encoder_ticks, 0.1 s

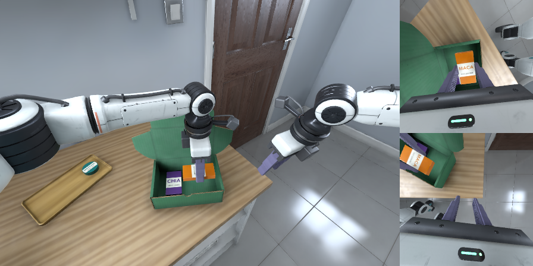R joints 108 62 -116 117 88 -64 33, 454 -253 926, 21 14 -97, 36 -93 -6, 40. L joints 89 1 -97 69 91 -83 -23, 489 -46 895, 0 -1 -100, -100 1 0, 49. Torso joints 376. Base. Camera 153 -10 1352, 74 -9 -66, -12 -99 0
3277,2757,728,3374,3051,1322,2424,40,3056,2055,943,2831,3088,1108,1790,49,376,0,0,2048

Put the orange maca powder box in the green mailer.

3277,2757,728,3374,3051,1321,2423,40,3044,2051,938,2823,3080,1117,1787,46,375,0,0,2048
